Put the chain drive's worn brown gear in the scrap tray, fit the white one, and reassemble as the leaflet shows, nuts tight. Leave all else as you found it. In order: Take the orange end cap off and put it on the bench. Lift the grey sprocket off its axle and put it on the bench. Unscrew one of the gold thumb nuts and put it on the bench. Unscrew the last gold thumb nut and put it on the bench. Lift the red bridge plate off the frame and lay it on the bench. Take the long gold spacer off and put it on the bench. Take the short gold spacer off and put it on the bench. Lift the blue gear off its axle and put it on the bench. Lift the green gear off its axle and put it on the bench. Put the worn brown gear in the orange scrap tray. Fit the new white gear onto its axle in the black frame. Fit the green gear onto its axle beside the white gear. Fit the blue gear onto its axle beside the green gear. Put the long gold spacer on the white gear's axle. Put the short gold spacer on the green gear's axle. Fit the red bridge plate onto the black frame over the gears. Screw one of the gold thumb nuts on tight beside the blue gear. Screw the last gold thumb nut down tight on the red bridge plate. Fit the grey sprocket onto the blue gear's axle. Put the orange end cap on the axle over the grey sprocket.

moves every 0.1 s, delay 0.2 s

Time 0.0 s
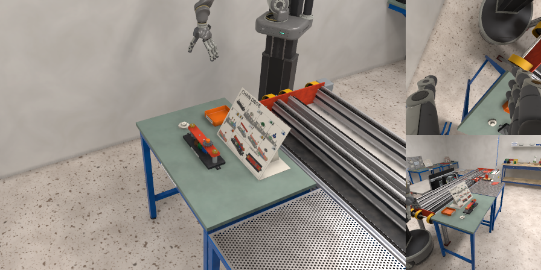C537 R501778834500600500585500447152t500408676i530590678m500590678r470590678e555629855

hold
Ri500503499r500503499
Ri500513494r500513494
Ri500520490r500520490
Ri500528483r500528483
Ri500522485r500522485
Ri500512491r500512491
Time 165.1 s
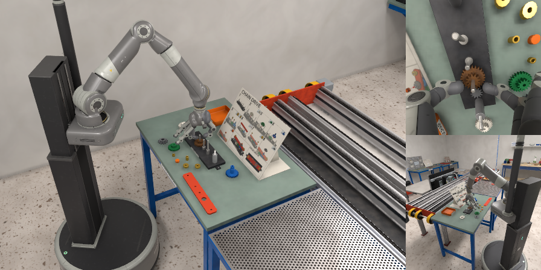C537 R498822670500600500403500478036t500469658i530624657m500528660r470624657e433680681

R500505500
R500509500
R500511500
R500509500e505504498
R499505499e503502498
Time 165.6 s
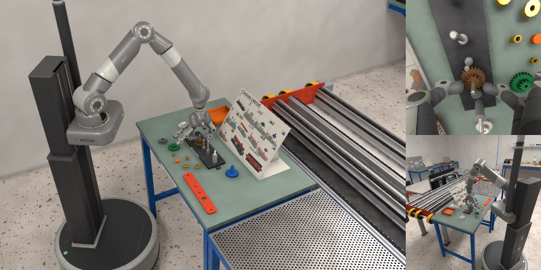C537 R498824670500600500403500478036t500469658i530624657m500528660r470624657e434681681

Re501500499
R500500500
Rt500504500m500496500
R500500500t500505500m500495500
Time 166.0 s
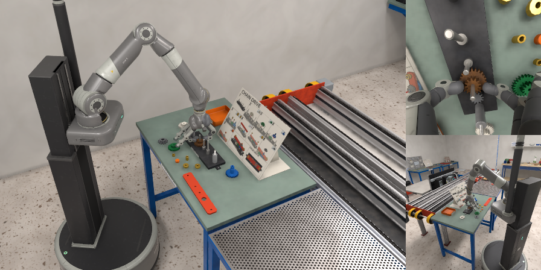C537 R498827670500600500403500478036t500469658i530624657m500528660r470624657e436682681

Rt500505500m500495500
Rm500495500
Rt500503500m500495500
Rt500498500m500499500
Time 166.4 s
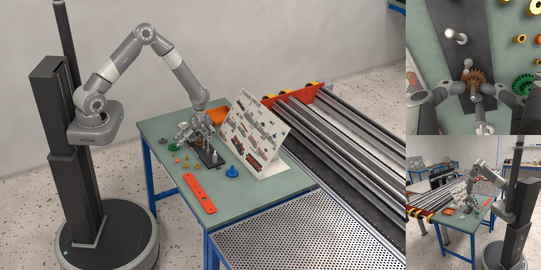C537 R498827670500600500403500478027t500473658i530624657m500524660r470624657e436682681

Rt500500499i500499501m500496498r500498501
Rt500503498i500496504m500493496r500493506
Rt500506497i500491507m500489495r500493506
Ri500491507r500492506
Ri500492506r500492506
Ri500492506r500492506
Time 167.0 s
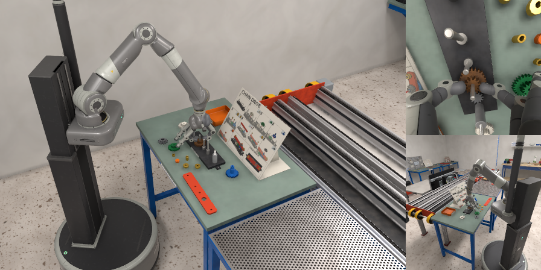C537 R498827670500600500403500478026t500473658i530620661m500522660r470619661e436682681

Ri500492505r500492505
R500498500i500492505r500492505
R500488500i500492505r500492505
R500477500i500492505r500492505
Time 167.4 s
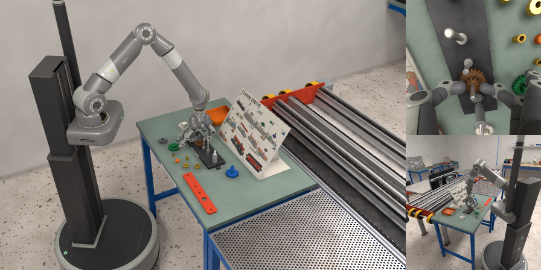C537 R498827670500600500403500478026t500473658i530610669m500522660r470610668e436682681

R500470500r500492504
R500467500
R500464501i500499500r500495502
R498461504
